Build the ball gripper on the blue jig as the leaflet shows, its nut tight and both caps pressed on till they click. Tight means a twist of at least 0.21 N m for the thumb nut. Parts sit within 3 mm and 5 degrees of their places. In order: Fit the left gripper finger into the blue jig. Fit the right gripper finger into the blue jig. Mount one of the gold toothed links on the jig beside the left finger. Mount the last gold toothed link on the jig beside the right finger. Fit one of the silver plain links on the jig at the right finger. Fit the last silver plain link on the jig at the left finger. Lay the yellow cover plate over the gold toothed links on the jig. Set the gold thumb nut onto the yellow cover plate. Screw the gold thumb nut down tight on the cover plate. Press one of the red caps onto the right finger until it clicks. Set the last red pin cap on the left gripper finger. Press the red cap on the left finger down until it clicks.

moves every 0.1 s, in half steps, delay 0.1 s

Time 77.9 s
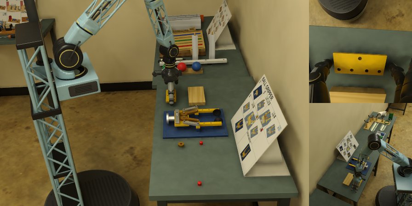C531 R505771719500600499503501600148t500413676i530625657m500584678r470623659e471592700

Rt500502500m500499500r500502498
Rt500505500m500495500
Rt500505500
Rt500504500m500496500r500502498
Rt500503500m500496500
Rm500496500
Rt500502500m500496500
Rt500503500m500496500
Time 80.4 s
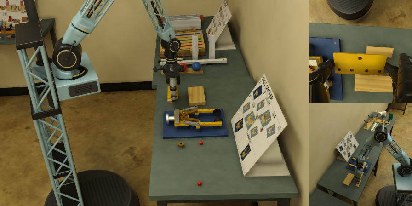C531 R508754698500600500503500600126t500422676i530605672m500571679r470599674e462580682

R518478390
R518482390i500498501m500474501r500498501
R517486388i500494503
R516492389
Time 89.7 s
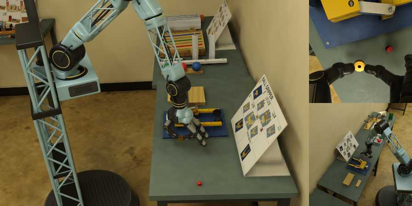C531 R513764606500600500596500471021t500474658i530614665m500519660r470617663e471592640

R499464510500438500500t500508496i500497502r500494504
R497464514500438500500i500497502m500488494r500493505
R501466517500438500500
R500468519499438502500t500510496i500497502m500486493r500496503
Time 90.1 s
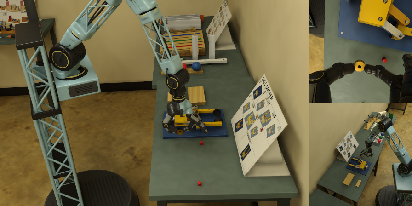C531 R512756608501600500598499518021t500474658i530611667m500519660r470611667e464586638

R499472523499436502500
R497474527502436501500t500511495i500496502m500485492r500497502e475480498
R499476529502438501500m500484491r500497502e477482499
R500478532500438500500t500511494i500497502m500483491r500497502e479484495
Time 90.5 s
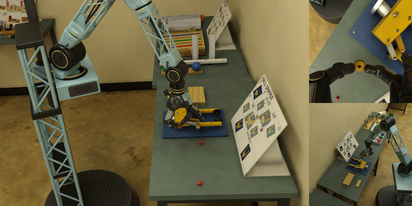C531 R512750613500600500579500562020t500475659i530608670m500519661r470608670e458581637

R500482532500438500500
R497484533500438500500t500512494i500497502m500481490r500498501
R499488535500438500500
R499488535500438500500t500513493i500496502m500480489r500498501
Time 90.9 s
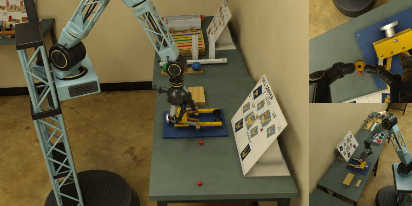C531 R512746620500600500541500591020t500475659i530605671m500519661r470605671e454578636

R499492535500438500500t500514492r500497501
R499494535500438500500i500497502m500479488r500496502
R498498537500438500500
R498498537502438501500t500515492i500497502m500478487r500497502
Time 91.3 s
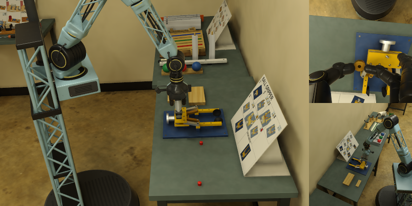C531 R512745628500600500495500600020t500475659i530602673m500519661r470601673e451576635

R498500537502438501500t500516491i500497501m500477486r500497502
R499502535500438500500
R498504537500438500500i500498501m500476485r500497501
R498504537500438500500t500517490i500497501
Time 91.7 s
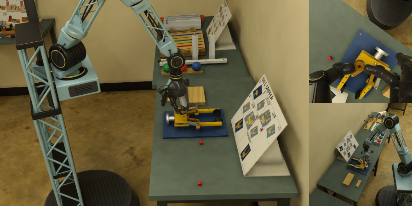C531 R511745636500600500450500586020t500475659i530598675m500519661r470598675e450577633

R499506535500438500500
R500508538500438500500i500497501r500498501
R500510538500438500500
R499512535500438500500
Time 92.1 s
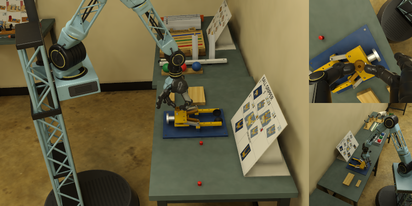C531 R511746644500600500416500554020t500475659i530595676m500519661r470596676e451578631

R498516531502438501500
R499518527502444501500
R499522516501462498500
R499524510501480498500
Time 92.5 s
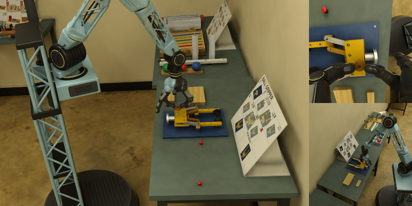C531 R511750651500600500401500513020t500475659i530595676m500519661r470595676e454582627

R501516504
hold
R500498500500500500500
R497498501
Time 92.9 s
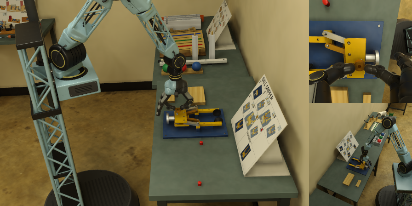C531 R511753651500600501400500508020t500475659i530595676m500519661r470595676e456584627

hold
hold
R496504499
R494510500
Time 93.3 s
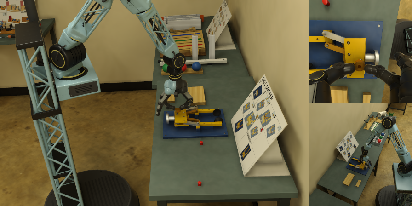C531 R511753651500600501400500508020t500475659i530595676m500519661r470595676e456584627

R496512501
R500510500
R500508500
R500508500
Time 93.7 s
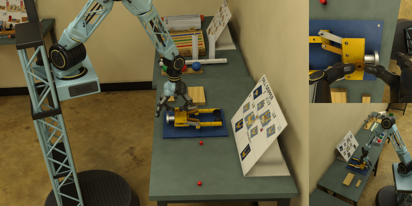C531 R510755652500600501400500508020t500475659i530595676m500519661r470595676e458585627

R500506500
hold
hold
R502504501497524501500
R503504503497552501500
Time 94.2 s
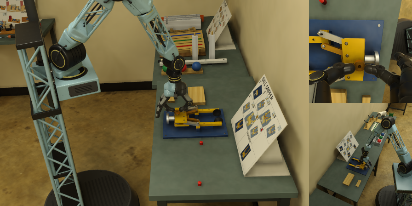C531 R510756652500600501400500508020t500475659i530595676m500519661r470595676e458585628

R503504503500582500500
R503504503501602498500
R503504503500614500500e514490566
R503504503500620500500
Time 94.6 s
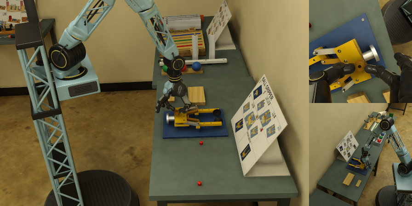C531 R510756652500600500419500559020t500475659i530595676m500519661r470595676e460583636

R503504503500620500500
R503504503500620500500
R503504503500620500500
R501504503500620500500
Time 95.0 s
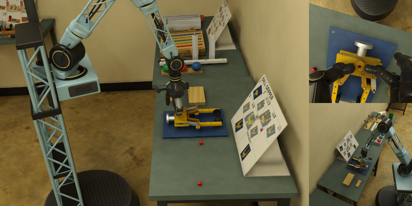C531 R511756652500600500495500600020t500475659i530595676m500519661r470595676e462581649

R501504503500620500500
R501504504500620500500
R501504504500620500500
R501504504500620500500
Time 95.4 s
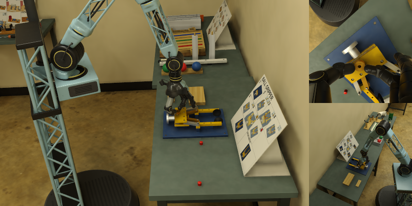C531 R511756651500600500575500566020t500475659i530595676m500519661r470595676e464581660

R500504506501618498500e510506558
R500504506501618498500
R500504506500620500500
R499504508502620501500
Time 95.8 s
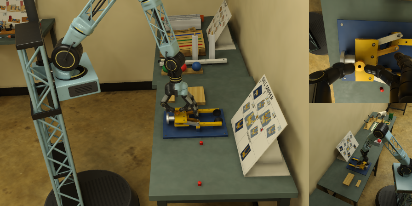C531 R511756651500600500599500484020t500475659i530595676m500519661r470595676e465582671

R499504508500618500500m500476486
R501504509500614500500
R501504509500610500500
R501504509502608501500
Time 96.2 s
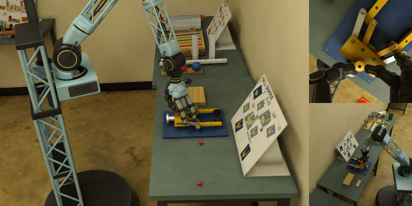C531 R510756650500600500550500414020t500475659i530595676m500519661r470595676e467584683

R503504510502604501500e510524569
R503504510499600502500e510528571
R503504510499600502500e509528562
R503504510502598501500e507526555
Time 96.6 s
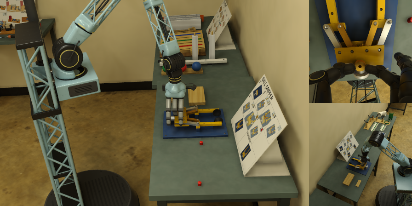C531 R510756650500600500475500403020t500476659i530595676m500520661r470595676e468588696

R503504510503596499500e505528553
R503504510500594500500e505528553
R503504510500592500500e504528550
R503504510502592501500e505530546
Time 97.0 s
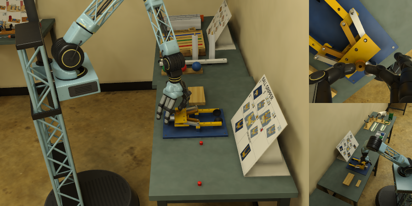C531 R510756651500600499417500444020t500477659i530595676m500520661r470595676e469594707

R503504510502592501500e504530544
R503504510502590501500e505528542
R503506510501584498500t500509495m500484493e504528539
R503506510500572500500t500502499m500497499
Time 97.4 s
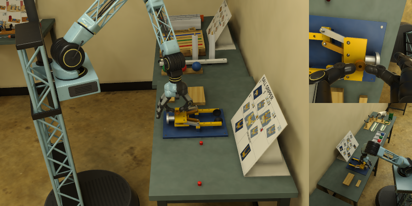C531 R510756651500600500400500509020t500477659i530595676m500520661r470595676e470599716

R503504510500554500500t500499500m500500501
R503506510500528500500m500501500
Rt500499500m500502500
Rt500499500
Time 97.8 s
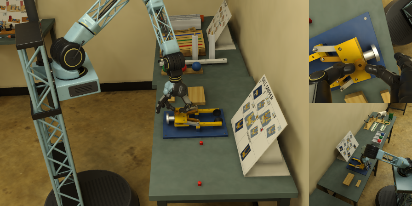C531 R510756652500600499412500547021t500475659i530595676m500520661r470595676e470603722

R499502502t500495500m500505500
Rt500492500i500513493m500507500r500514493
R500500500502498501500t500491500i500520489r500519489
R499502496500480500500t500496499i500520488r500519489
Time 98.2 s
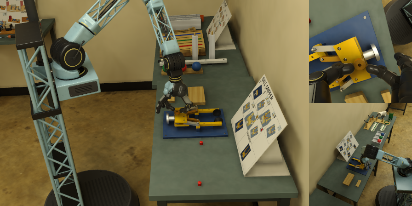C531 R510757652500600499412500547029t500472659i530597675m500525661r470597675e470603722

R500504494500456500500t500500499i500517488r500515489
R499504496500434500500i500511491r500512491
R499502496501420498500i500508494m500500499r500508493e499478466
R498500499501414498500i500505496r500506495
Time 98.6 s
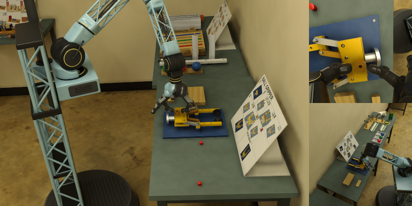C531 R510757651500600500402500519037t500468658i530620661m500528661r470619662e471601717

R498498499498412499500
R500498500498410499500r500503497
R501500498500408500500r500502498
R501500498500406500500i500503497
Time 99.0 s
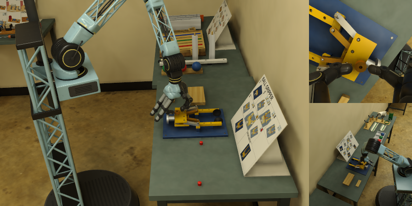C531 R510757651500600499411500454036t500469658i530623659m500528660r470624658e470595709

R500500500500406500500i500503497
R500498500500404500500r500503497
R502498501500404500500
R503498499500402500500
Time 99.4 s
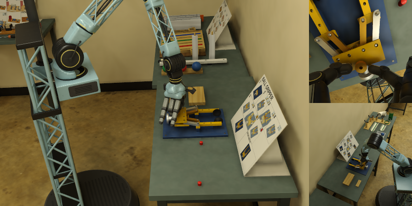C531 R510758651500600500464500407036t500469658i530622659m500528660r470623659e469590698

R500500500500398500500e496482450
R500500500500398500500
R500500500500396500500
R500500500500392500500
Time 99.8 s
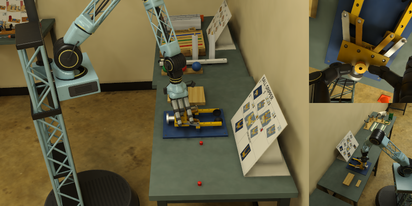C531 R511758651500600499538500407036t500469658i530622659m500528660r470623659e468586687

R500498500500388500500
R499498502500386500500
R499500502500384500500
R500500500500382500500
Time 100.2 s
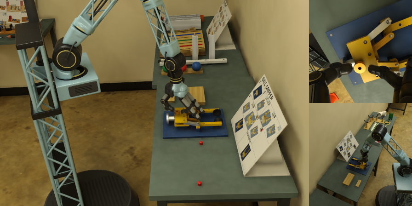C531 R511757651500600499594500467036t500469658i530622659m500528660r470623659e467583675

R500500500502382501500
R499500502502384501500
R499500502500384500500
R497500501500382500500e493498458
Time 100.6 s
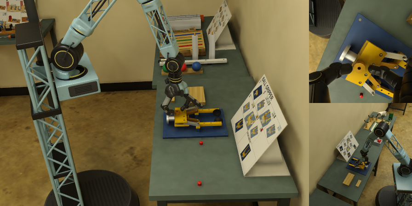C531 R511758652500600500585500553036t500469658i530622659m500528660r470623659e465582662

R498500499500382500500
R498500499500384500500
R498500499500384500500
R498500499500382500500
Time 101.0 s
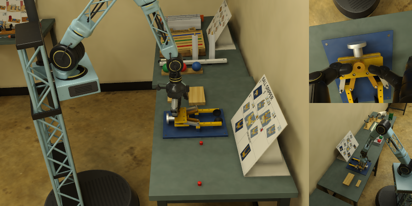C531 R511758652500600500512500599036t500469658i530622659m500528660r470623659e464582653

R498500499500382500500
R499500497500384500500
R501500498500386500500
R500500500500392500500t500502500i500503497m500498500r500502498
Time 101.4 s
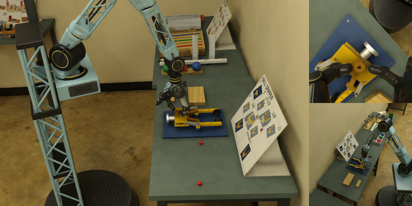C531 R510758652500600500430500571036t500469658i530622659m500528660r470623659e462583640

R498500499500412500500t500505500m500495500
R498500499500436500500
R500500500500464500500t500504500i500503497m500495500
Rt500503500m500496500
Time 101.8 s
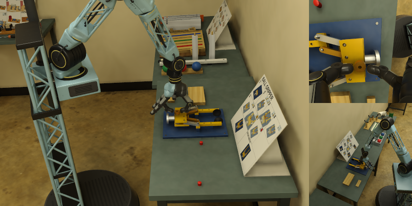C531 R510757652500600500401500512029t500472658i530622660m500525660r470622660e460585630

hold
Rt500503500m500501500
R500500500500506500500t500500499i500503497m500496498r500502498
R500500500500526500500t500503498i500499500m500492496r500499501
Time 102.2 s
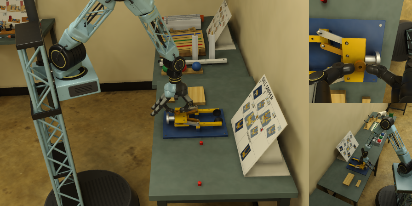C531 R510757652500600500400500506025t500474658i530621660m500523660r470622660e460586629

R499500502500552500500t500502498i500496503m500493497r500496503
R499500502500580500500t500502499m500495499
R500500500500602500500i500501499
R500500500500614500500t500503499m500497500r500496503e511488561
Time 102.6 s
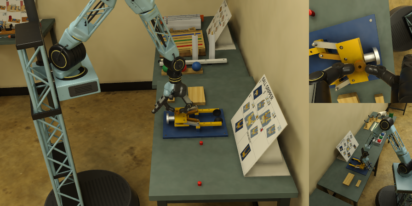C531 R510757652500600500409500542023t500474657i530614666m500520659r470618663e461584635

R500502500500618500500r500495503
R500502500500618500500
R499502502500618500500r500497502
R499502502500618500500i500504497r500498501
